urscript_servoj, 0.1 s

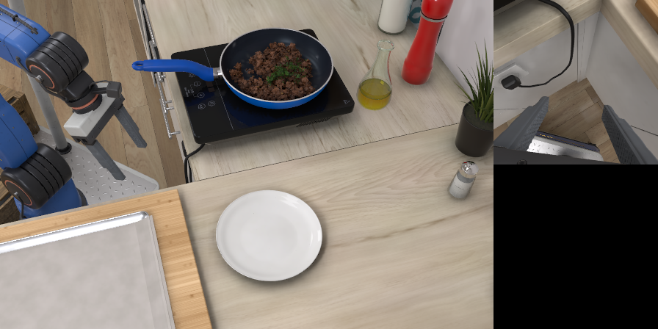R joints 2 -27 123 7 64 -9, 635 -54 869, 34 10 -93, 10 -99 -7, 84. Camera 1247 -604 1801, -31 55 -77, 87 49 0
servoj([0.0354, -0.4708, 2.1425, 0.1203, 1.1237, -0.1592])
rq_move(88)

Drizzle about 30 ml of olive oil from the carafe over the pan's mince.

servoj([0.0090, -0.4575, 2.0340, 0.1323, 1.1665, -0.1632])
